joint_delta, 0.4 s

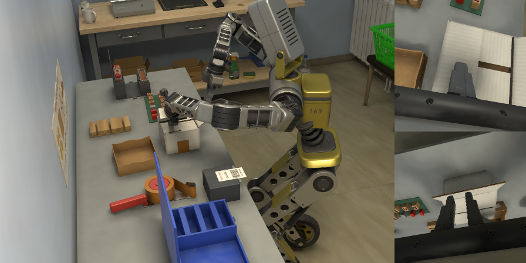R joints 125 23 -96 115 -74 78 69, 365 -9 180, 29 11 -95, -37 93 0, 19. L joints 119 43 -121 98 -50 41 -31, 510 89 122, 24 -60 -76, -93 -37 -1, 0. Torso joints 280. Base. Camera 138 1737 1096, 14 -84 -52, -99 -12 -6

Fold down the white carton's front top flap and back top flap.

R463499455531493476517500 L495498499497501501497500 B500500500
